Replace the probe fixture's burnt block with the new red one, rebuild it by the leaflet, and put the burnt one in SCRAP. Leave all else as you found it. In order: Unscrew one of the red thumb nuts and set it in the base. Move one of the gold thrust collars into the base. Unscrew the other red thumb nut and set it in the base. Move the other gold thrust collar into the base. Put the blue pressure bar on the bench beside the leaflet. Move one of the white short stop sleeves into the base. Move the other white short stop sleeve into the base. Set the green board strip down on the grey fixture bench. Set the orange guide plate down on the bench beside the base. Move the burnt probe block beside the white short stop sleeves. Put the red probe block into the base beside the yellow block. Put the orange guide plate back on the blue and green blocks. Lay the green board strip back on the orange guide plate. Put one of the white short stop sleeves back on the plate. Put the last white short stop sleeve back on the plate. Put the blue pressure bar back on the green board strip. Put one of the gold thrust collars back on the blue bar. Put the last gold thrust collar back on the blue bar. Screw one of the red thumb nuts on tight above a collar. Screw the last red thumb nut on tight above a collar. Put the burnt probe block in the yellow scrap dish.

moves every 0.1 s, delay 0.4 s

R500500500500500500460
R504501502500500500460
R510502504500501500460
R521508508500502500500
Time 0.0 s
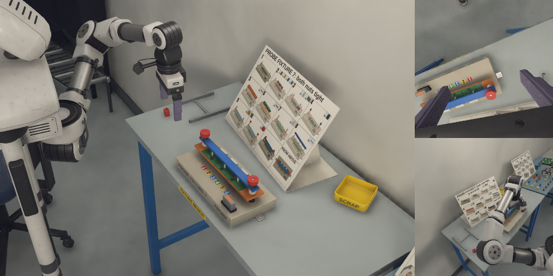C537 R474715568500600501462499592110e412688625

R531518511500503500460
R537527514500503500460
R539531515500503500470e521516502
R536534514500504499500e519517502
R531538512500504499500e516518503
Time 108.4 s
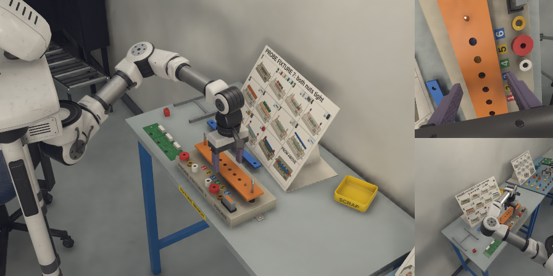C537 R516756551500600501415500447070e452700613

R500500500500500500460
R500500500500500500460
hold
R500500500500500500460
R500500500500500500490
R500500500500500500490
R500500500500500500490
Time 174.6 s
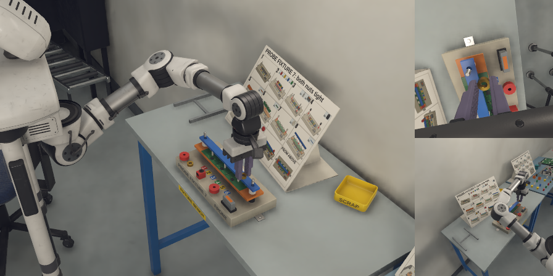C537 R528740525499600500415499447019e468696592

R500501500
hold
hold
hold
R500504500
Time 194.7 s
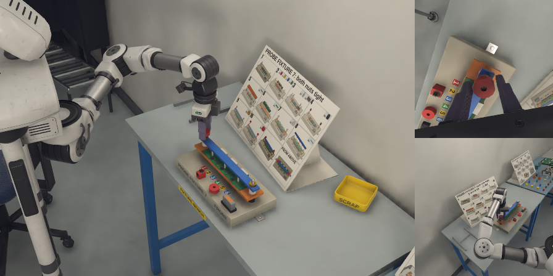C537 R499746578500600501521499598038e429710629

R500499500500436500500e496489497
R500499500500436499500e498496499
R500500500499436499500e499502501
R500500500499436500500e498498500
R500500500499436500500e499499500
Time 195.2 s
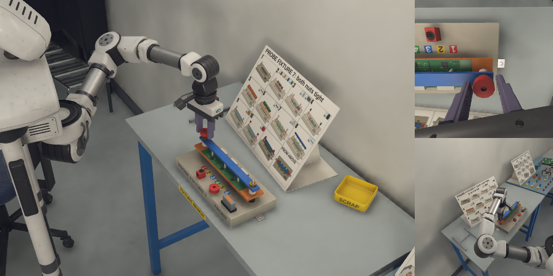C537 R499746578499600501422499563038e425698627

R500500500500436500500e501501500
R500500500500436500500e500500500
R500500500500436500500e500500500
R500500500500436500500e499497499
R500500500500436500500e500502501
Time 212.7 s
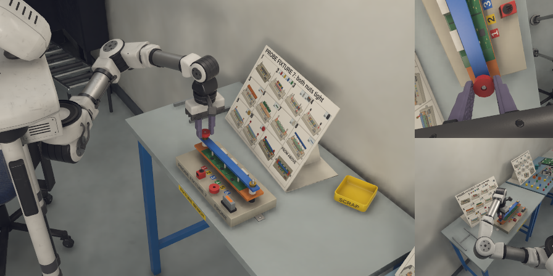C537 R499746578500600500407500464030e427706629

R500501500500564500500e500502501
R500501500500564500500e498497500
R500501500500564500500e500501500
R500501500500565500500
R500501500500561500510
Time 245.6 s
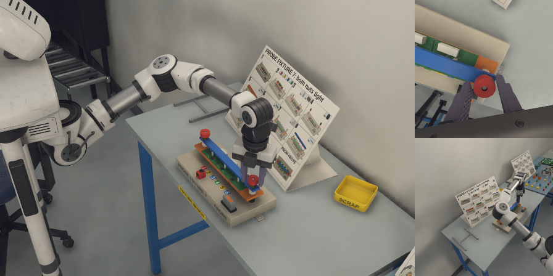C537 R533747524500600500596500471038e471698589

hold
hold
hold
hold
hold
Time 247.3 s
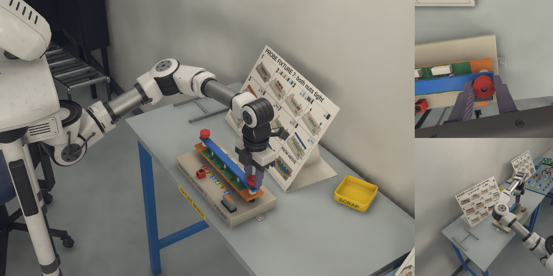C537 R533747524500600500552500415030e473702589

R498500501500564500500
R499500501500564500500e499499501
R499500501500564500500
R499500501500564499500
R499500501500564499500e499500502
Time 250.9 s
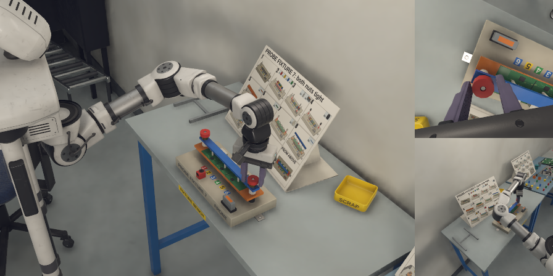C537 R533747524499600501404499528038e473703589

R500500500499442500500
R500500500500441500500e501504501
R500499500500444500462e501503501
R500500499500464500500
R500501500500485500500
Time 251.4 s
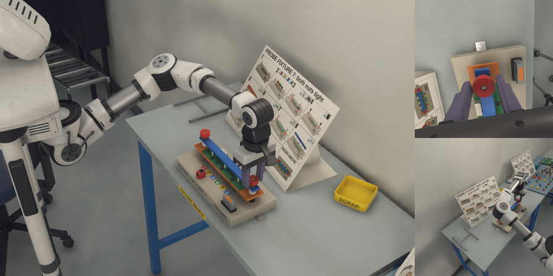C537 R533747524500600501426500433038e471697588

R500500500
hold
hold
hold
hold
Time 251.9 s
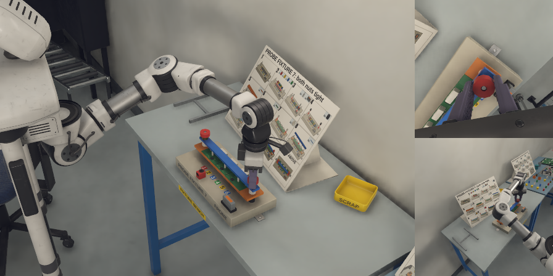C537 R533747524500600500489500401031e471698589

R500500500500523500500
R500500500500547500500
R500500500500560500500
R500500500500560500500
R500500500500560500500
R500500500500561500500
R500500500500561500500
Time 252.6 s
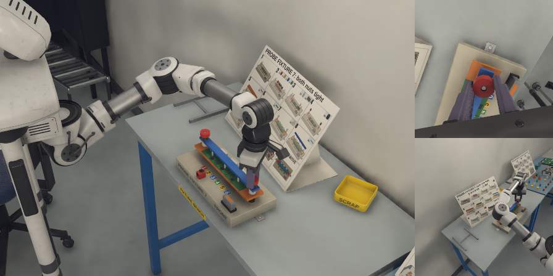C537 R533747524499600500451500413030e472700589

R499500500500561500500
R499500500500561500500
R499500500500561500500
R499500500500561500500e499498501
R499500500500561500500
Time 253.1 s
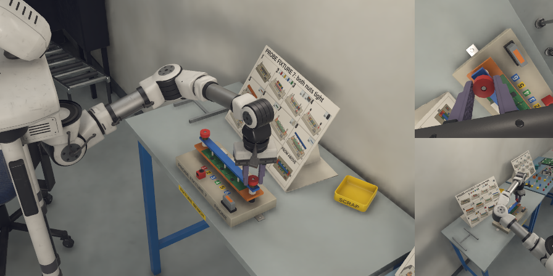C537 R533747524499600501400499498030e474706589

R499500500500561500500
R499500500500561500500e500504501
R499500500500561500500e498494500
R499500500500557500500
R499500500500539500500
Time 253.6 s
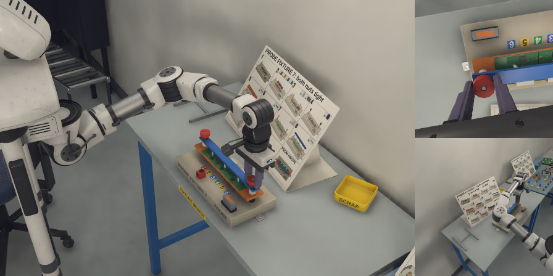C537 R533747524500600501449499586030e475707589

hold
hold
hold
R500500500500501500512
hold
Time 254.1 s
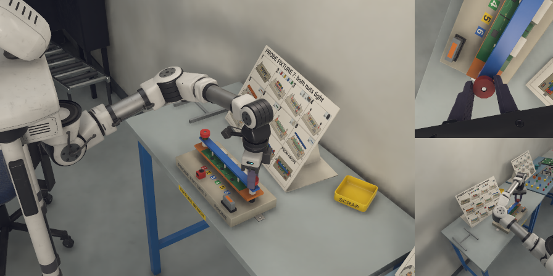C537 R533747524500600501530499595031e475708589

hold
hold
hold
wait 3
R499493500
R499486501500498500493
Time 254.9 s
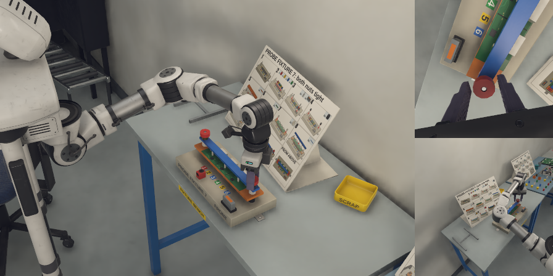C537 R533747524500600501532499595043e475708589

R494482504500489500500
R488485508500476500500
R479492515500461500500
R471499520500449501500
R466503524500443501500
R465505525500441500500e467483532
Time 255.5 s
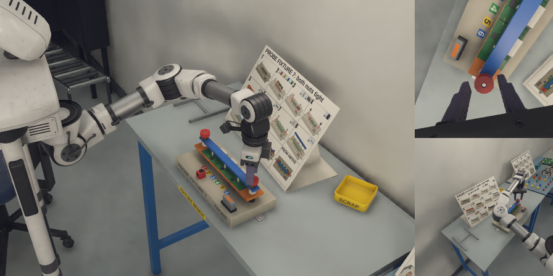C537 R531742525500600501522499597039e474706589

R465506525500441500500e464482531
R464507525499441500500e466490529
R465507524499441501500e468499529
R466509524499441501500e468500527
R469513522500441501500e472505524
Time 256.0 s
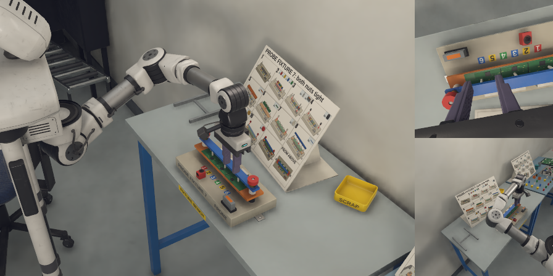C537 R516742535500600501437499578036e462699602

R473516518500443501500e475505520
R483517512500452501500e486511514
R492514506500464500500e494510508
R497510502500480500500
R499505500
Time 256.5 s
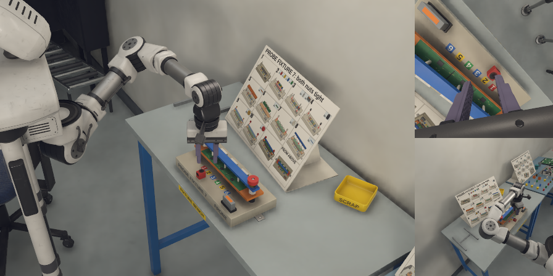C537 R499747547500600501401500488036e446697616

hold
hold
hold
R501511500
R501521500
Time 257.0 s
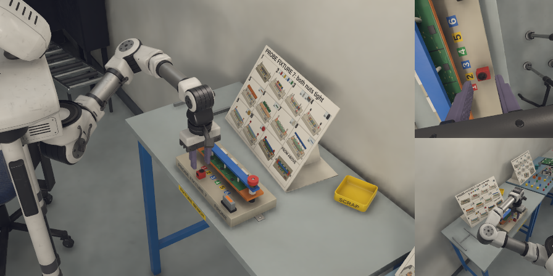C537 R496752549500600500415500447036e442700620

R500525500
R500519500
R500510500
R500504500
hold
R500500500500500500464
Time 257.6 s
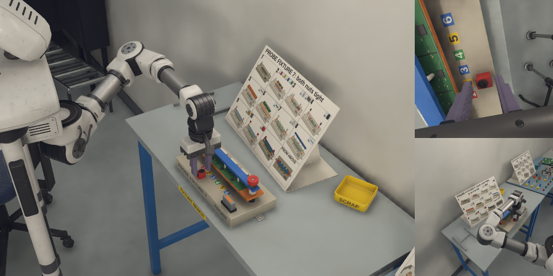C537 R496760549500600500415500447036e442703621

hold
hold
hold
hold
hold
hold
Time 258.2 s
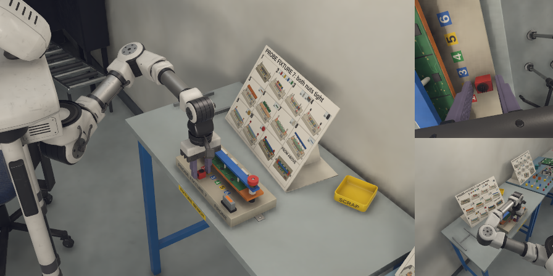C537 R496761549500600500415500447036e443704621

hold
R500489500
R500477500
R500462500
R500454499
R500457499
R500468500
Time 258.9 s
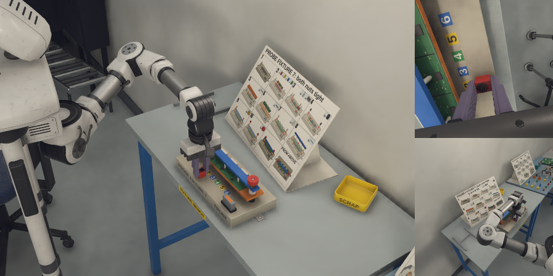C537 R496759549500600500415500447023e443704621

R500483500
R500493500
hold
hold
hold
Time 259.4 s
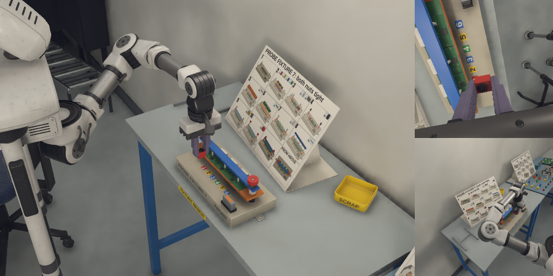C537 R496740549500600501415500447023e441696618

hold
B500498500
B501496500
B501495500
B502494500
B502493500
B502491500
B502490500
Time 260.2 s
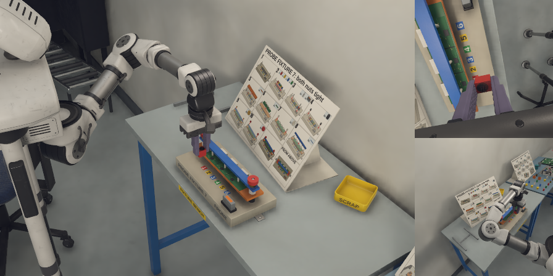C537 R497739548500600501415500447023e441695617

B503490500
B503490500
B503489500
B502489500
B502489500
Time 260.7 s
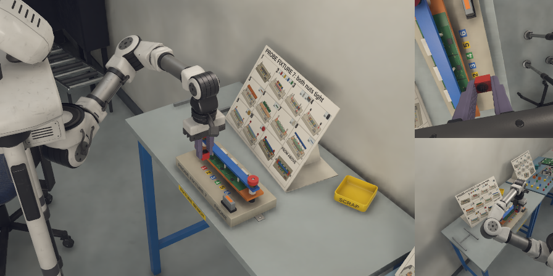C537 R499739545500600501415500447023e443695614

B502490500
B503490500
B503491500
B502491500
B502493500
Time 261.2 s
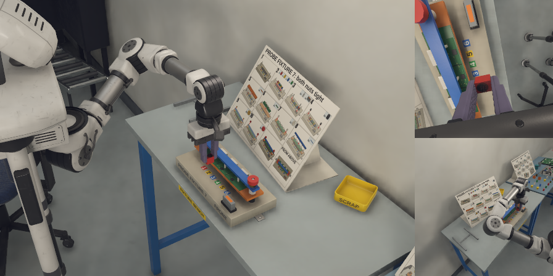C537 R502739540500600501415500447023e447695610

B501494500
B501496500
B501497500
hold
hold
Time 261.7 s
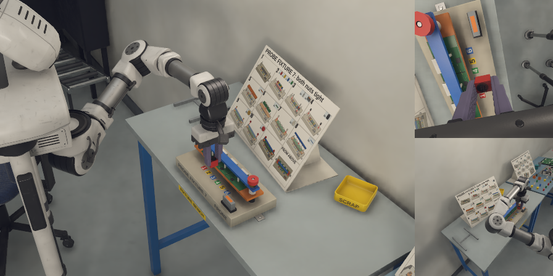C537 R505739537500600501415500447023e450695606

hold
hold
hold
hold
hold
hold
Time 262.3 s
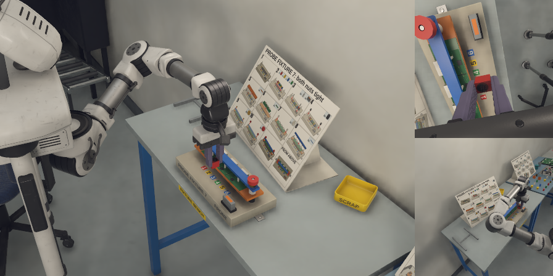C537 R506739536500600501415500447023e450695605

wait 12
R500500500500476500500e500500500
R500500500500452500500e500500500
R500500500500438500500e500500500
R500500500500441500500e499498500
R500500500500461500500
R500500500500484500500
hold
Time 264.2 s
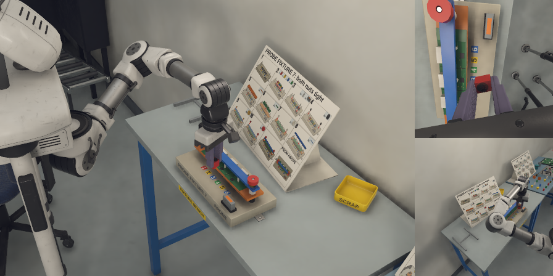C537 R506740536500600501443500418023e450695605

R500500500500500500500
hold
R500496500e501502500
R500490500
R500488500
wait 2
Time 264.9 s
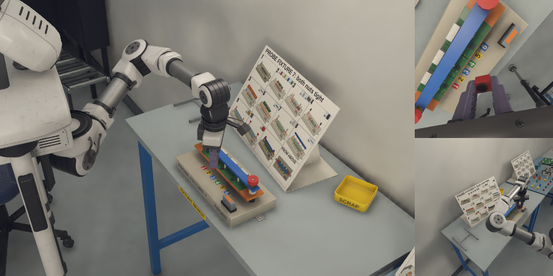C537 R506740536500600501485500401023e450694605

R500500500
hold
B501499500
B508495500
B521488500
B535479500
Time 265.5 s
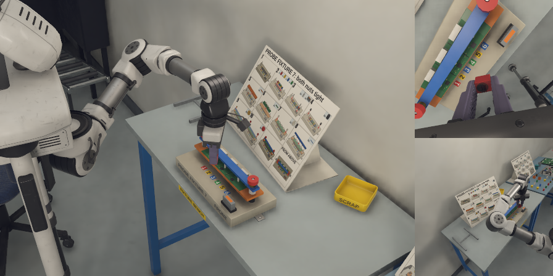C537 R506736536500600501485501401023e450693604

B544473500
B546472500
B541476500
B529483500
hold
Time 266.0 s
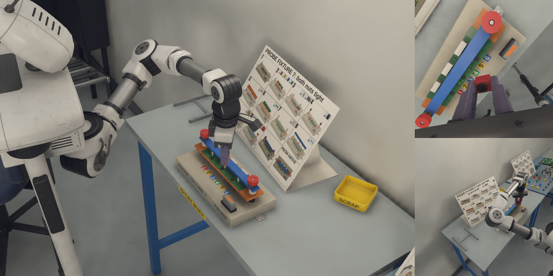C537 R516736534500600500485500401023e458693603

B502497500
B499496500
B501490500
B502485500
B503480500
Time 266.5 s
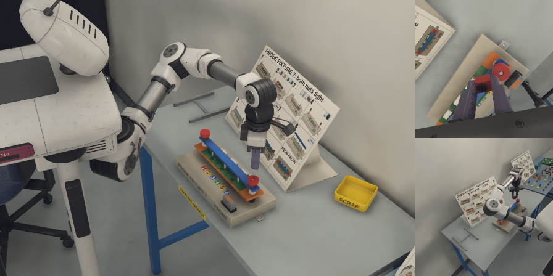C537 R534736532499600501485501401023e478693600

B504477500
B505473500
B506469500
B506466500
B506463500
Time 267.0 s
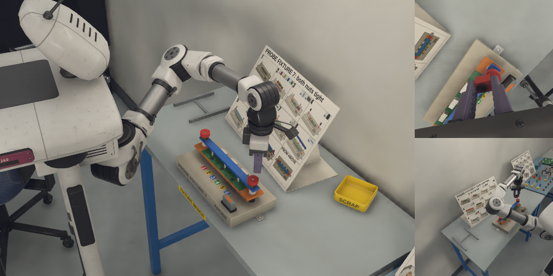C537 R536736526500600500485500401023e480693595

B506460500
B507458500
B507456499
B508454499
B508453500
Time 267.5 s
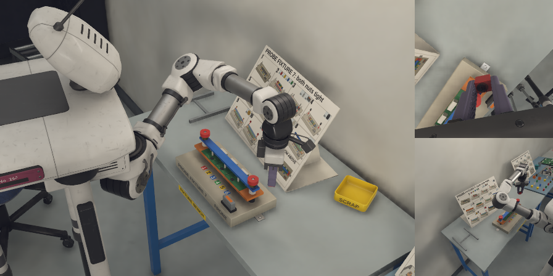C537 R545736512500600501485500401023e489693582

B508452500
B508452500
B508452500
B508453500
B507453500
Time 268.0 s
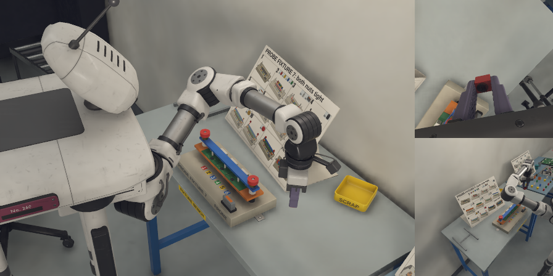C537 R558736492500600501485501401023e501693563

B507455500
B507456500
B507459500
B507461500
B506464500
